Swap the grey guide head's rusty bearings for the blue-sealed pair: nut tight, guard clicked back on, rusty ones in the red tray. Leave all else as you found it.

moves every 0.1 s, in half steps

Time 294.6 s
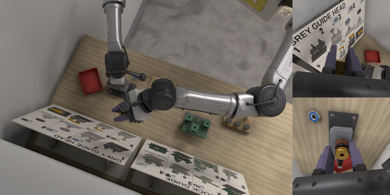C572 R473789362500600500482500402035e476732444 L476733310420556479475500597022e594722319

R500500500500606500500
R500500500500606500500
R500500500500606500500
R500500500500604500500
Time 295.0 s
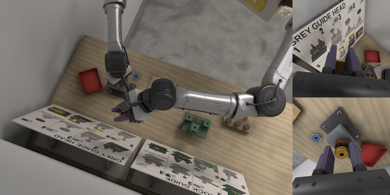C572 R473789362500600500418500443035e476734444 L476733310420556479475500597022e594722319

R500500500500606500500
R500500500500606500500
R500500500500606500500
R500500500500606500500
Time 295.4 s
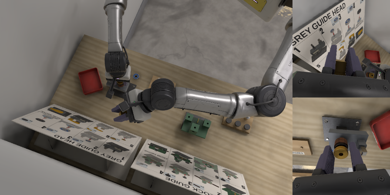C572 R473789363500600500400500510035e477736444 L476733310420556479475500597022e594722319

R500500500500606500500
R500500500500604500500
R502500500500604500500
R502500500500606500500
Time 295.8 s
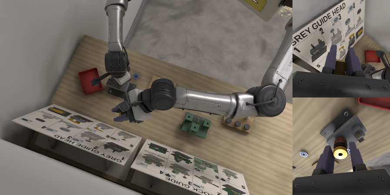C572 R473789363500600500437500578035e478739444 L476733310420556479475500597022e594722319

R500500498500606500500
R500500500500606500500
R500500500500604500500
R500500500500606500500
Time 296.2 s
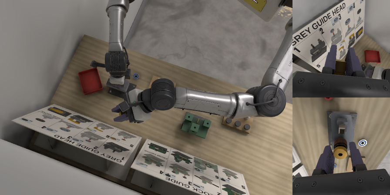C572 R474789362500600500511500599035e479742444 L476733310420556479475500597022e594722319

R498502500502606500500
R500502500500606500500
R500500500500604500500
R500500500500606500500
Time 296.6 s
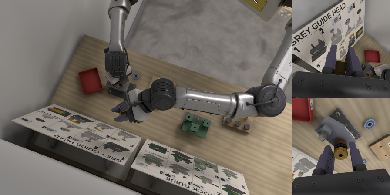C572 R473789363500600500584500553035e480745444 L476733310420556479475500597022e594722319

R500500500500592500500
R502500500500564500500
R500500498500542500500e516524495
R500498496500534500500e541558485
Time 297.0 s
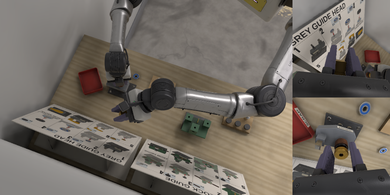C572 R473788362500600500599500510035e483749443 L476733310419556479475500597022e594722319

R502498498500534500500e566584474
R502502500500536500500e578582469
R500504504500530500500e564556472
hold
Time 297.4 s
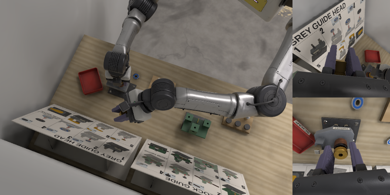C572 R474789362501600500599499487035e497764438 L476733310420556479475500597022e594722319

hold
R498500500502500502500
R500500500500500502465
R500500500500500500500
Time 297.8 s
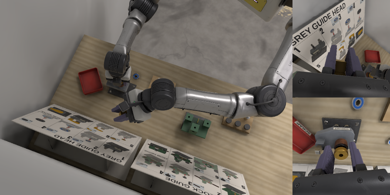C572 R474789362500600500599500487035e497765437 L476733310420556479475500597022e594722319

hold
hold
hold
hold
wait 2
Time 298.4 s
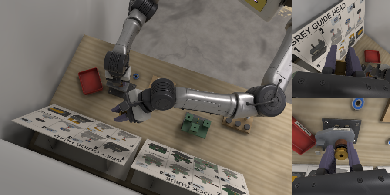C572 R473789363500600500599500487027e497765437 L476733310420556479475500597022e594722319

R500498498500456500500e477484511
R500498498500412500500e457464521
R500498498500394500500
R500498498500394500500
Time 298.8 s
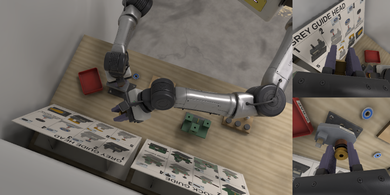C572 R473789363500600500593500538027e491759440 L476733310419556479475500597022e594722319

R502498498500394500500
R502498500500394500500
R502498500500394500500
R504498500500394500500
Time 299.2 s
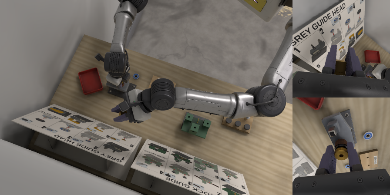C572 R473789362500600500538500592027e486754442 L476733310419556479475500597022e594722319

R504498500500394500500
R504498500500394500500
R504498502500392500500
R504498502500394500500
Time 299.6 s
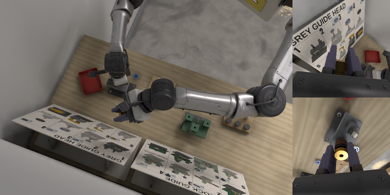C572 R473789362500600500461500592027e483749443 L476733310420556479475500597022e594722319

R504498504500394500500
R504498504500394500500
R504498504502394500500
R504498504502394500500
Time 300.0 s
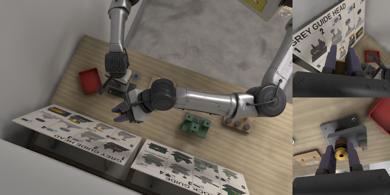C572 R473789362500600499411500545027e481745444 L476733310420556479475500597022e594722319

R502498506502394500500
R502498506502394500500
R500498506502394500500
R500498506502394500500e496492502
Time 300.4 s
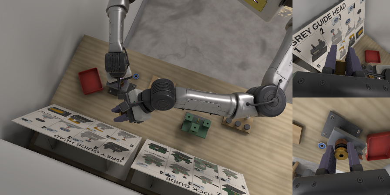C572 R473789362500600499405500468027e479741444 L476733310420556479475500597022e594722319

R500498506502396502500
R500498504502394502500
R498498504502394500500
R498500504500396500500
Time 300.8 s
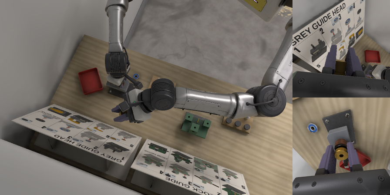C572 R474789362500600500466500406027e478739444 L476733310420556479475500597022e594722319

R498500504500394502500
R498500504500394502500
R498500502500394500500
R498500502500396500500
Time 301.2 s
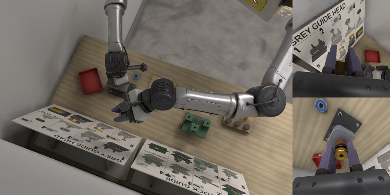C572 R474789362500600500543500410027e477736444 L476733310420556479475500597022e594722319

R498498502500396500500
R498498500500398500500
R498500500500416500500
R498500500500436502500
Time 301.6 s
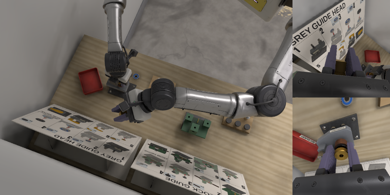C572 R473789363501600500592499461027e476733444 L476734310420556479475500597022e594722319

R500500500500446502500
R500500500500452500510e494474496
R500500500500470500508
Re496480498
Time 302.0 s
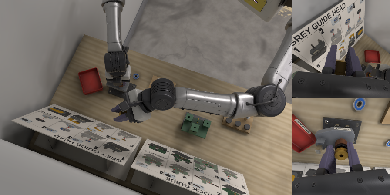C572 R473789363500600500600500492027e475730443 L476733310420556479475500597022e594722319

R500500500500498500500
hold
hold
R500498500500508500500
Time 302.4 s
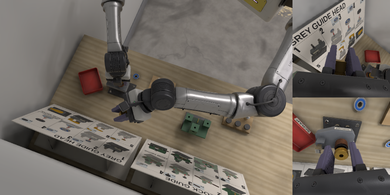C572 R473789363500600500600500494035e475728443 L476733310420556479475500597022e594722319

R500500500500544500500
R500500500500584500500
R500500500500602500500
R500500500500606500500
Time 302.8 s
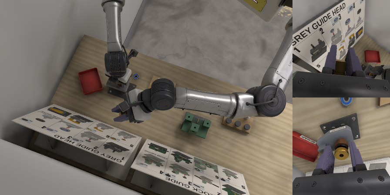C572 R473788363500600500584500446035e475729443 L476733310420556479475500597022e594722319

R500500500500606500500
R500500500500606500500
R500500500500606500500
R500500500500606500500
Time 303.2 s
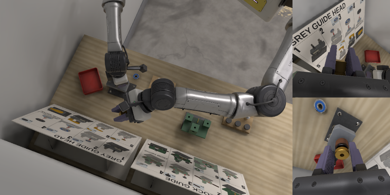C572 R473788363500600500519500402035e475731444 L476733310420556479475500597022e594722319

R500500500500604500500
R500500500500606500500
R500500500500606500500
R500500498500604500500
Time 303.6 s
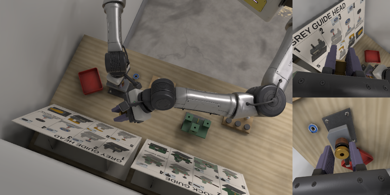C572 R473788363500600500452500412035e476732444 L476733310420556479475500597022e594722319

R500500500500606500500
R500500500500606500500
R500500500500606500500e506518502
R500500500500606500500
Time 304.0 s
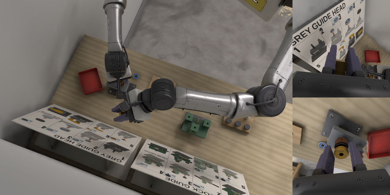C572 R473788362500600500402500482035e477735444 L476733310420556479475500597022e594722319

R500500500500604500500
R500500500500604500500
R500500500500606500500
R502500500500606500500
